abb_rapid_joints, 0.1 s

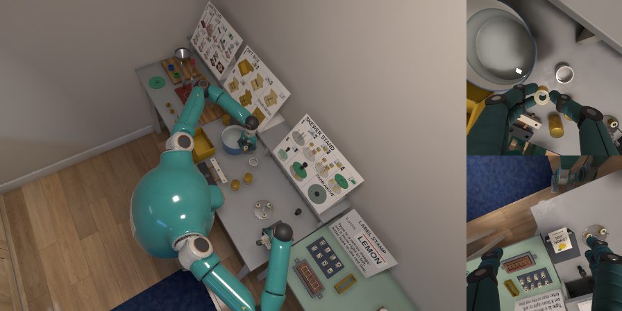R joints 71 76 -35 126 101 -106 -22, 360 -252 1033, 1 0 -100, 0 100 0, 126, tips 0 -75 146, 12 74 147, -12 74 147. L joints 75 86 -67 118 -88 80 6, 400 313 923, 0 -1 -100, 71 -70 0, 17, tips 0 16 145, 12 -18 147, -12 -18 147. Torso joints 470. Base. Camera 54 -447 2280, 17 46 -87, 97 -21 7
T_ROB_R: MoveAbsJ [70.5,75.8,-35.2,126.4,100.7,-105.8,-22.4], vmax, fine, tool0;
T_ROB_R: g_MoveTo 126.1;
T_ROB_R: Set_thumb [0.0,-74.9,145.6];
T_ROB_R: Set_index [11.5,73.6,146.7];
T_ROB_R: Set_middle [-11.5,73.6,146.7];
T_ROB_L: MoveAbsJ [75.3,85.6,-66.9,118.4,-87.8,80.0,5.9], vmax, fine, tool0;
T_ROB_L: g_MoveTo 16.6;
T_ROB_L: Set_thumb [0.0,15.7,145.4];
T_ROB_L: Set_index [11.5,-17.7,146.6];
T_ROB_L: Set_middle [-11.5,-18.3,146.7];
Set_torso [469.5];
Set_base [0.0,0.0,0.0];

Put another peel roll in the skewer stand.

T_ROB_R: MoveAbsJ [70.4,75.9,-35.2,126.4,100.7,-105.7,-22.5], vmax, fine, tool0;
T_ROB_L: MoveAbsJ [80.0,74.9,-68.6,117.1,-90.0,83.0,8.9], vmax, fine, tool0;
T_ROB_L: g_MoveTo 1.7;
T_ROB_L: Set_thumb [0.0,12.5,144.4];
T_ROB_L: Set_index [11.5,-15.5,146.0];
T_ROB_L: Set_middle [-11.5,-16.1,146.0];
Set_base [-0.1,0.1,0.0];
